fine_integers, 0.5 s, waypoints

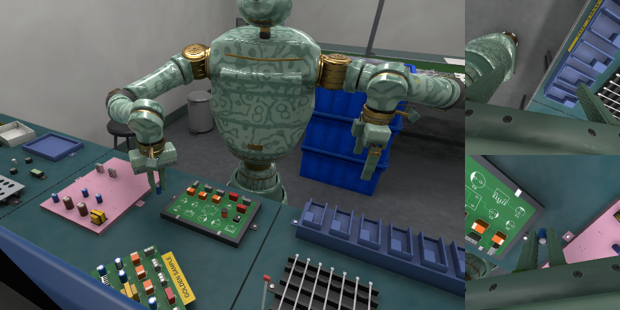R 525 -218 82, 0 -1 -100, 64 -77 0, 15. L 405 311 171, -1 0 -100, 100 1 -1, 110. Base. Camera 1070 102 574, -82 -17 -54, -21 98 2
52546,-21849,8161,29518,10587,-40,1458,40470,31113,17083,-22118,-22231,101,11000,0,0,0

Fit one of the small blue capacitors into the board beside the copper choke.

50210,-11100,7161,31342,2271,13,956,40409,31055,17177,-22123,-22237,106,11000,-12,-7,0
